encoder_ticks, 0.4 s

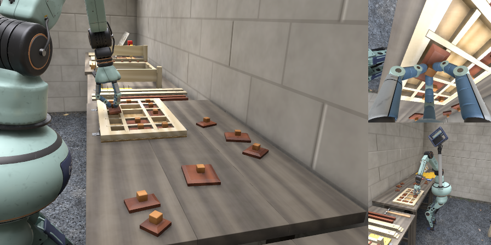R joints -65 33 113 -32 34 92, 212 400 66, 16 -7 -99, 99 -1 16, 15, tips 0 -14 143, 15 7 144, -15 7 144. Torso joints 270. Base. Camera 125 -785 388, 29 90 -32, 96 -29 4
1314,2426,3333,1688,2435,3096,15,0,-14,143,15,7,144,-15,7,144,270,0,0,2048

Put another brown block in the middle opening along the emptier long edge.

1317,2436,3331,1696,2428,3088,0,0,-4,138,-14,-1,125,14,-2,125,270,0,0,2048
